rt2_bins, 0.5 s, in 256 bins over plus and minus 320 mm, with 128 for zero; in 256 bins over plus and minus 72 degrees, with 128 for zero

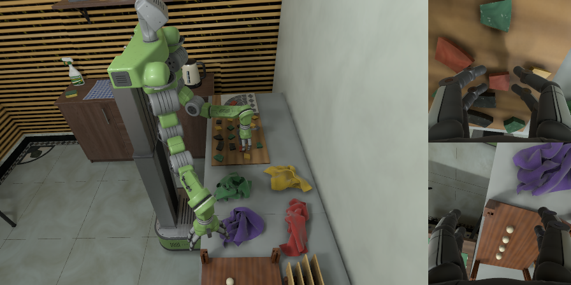R 244 -606 179, 0 0 -100, 96 28 0, 126, tips 18 -74 147, 18 74 147, -18 74 147, -18 -74 147. L 446 57 45, 0 0 -100, 16 -99 0, 45, tips 18 31 147, 18 -31 146, -18 -30 147, -18 30 146. Base. Camera 325 -1084 1129, -4 74 -68, 100 0 -6

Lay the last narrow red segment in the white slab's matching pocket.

0 128 128 128 128 128 128 0 128 128 128 128 128 128 128 128 128 128 128 128 128 128 123 128 128 129 164 128 128 128 128 128 128 128 128 128 128 128 128 128 128 128
